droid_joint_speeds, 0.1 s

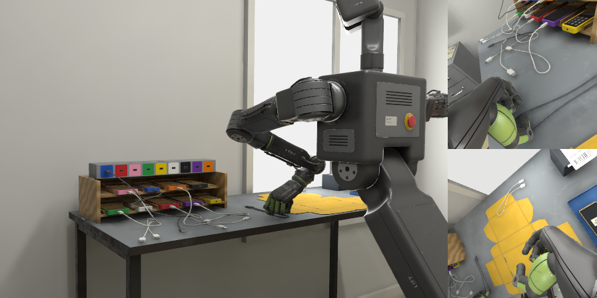R joints 108 79 -104 76 -54 78 -119, 472 -422 265, -3 91 -42, 55 -33 -77, 8, tips 17 31 107, 18 64 108, 7 43 74, -10 40 66, -22 39 59. L joints 80 1 -118 103 -112 105 17, 359 46 2, 25 -2 -97, -12 -99 -1, 12, tips 17 -28 107, 17 -67 108, 6 -43 74, -10 -40 66, -21 -39 59. Torso joints 421. Base. Camera -751 1048 303, 82 -57 -5, -57 -82 1

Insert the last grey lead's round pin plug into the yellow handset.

[0.00, 0.00, 0.00, 0.00, 0.00, 0.00, 0.00, 0.91, 0.000, 0.000, 0.000, 0.000, 0.000, 0.000, 0.000, 0.000, 0.000, 0.000, 0.000, 0.000, 0.000, 0.000, 0.000, 0.12, 0.04, 0.10, 0.13, 0.11, 0.09, 0.00, 0.87, 0.000, 0.000, 0.000, 0.000, 0.000, 0.000, 0.000, 0.000, 0.000, 0.000, 0.000, 0.000, 0.000, 0.000, 0.000, 0.000, 0.000, 0.000, 0.00]
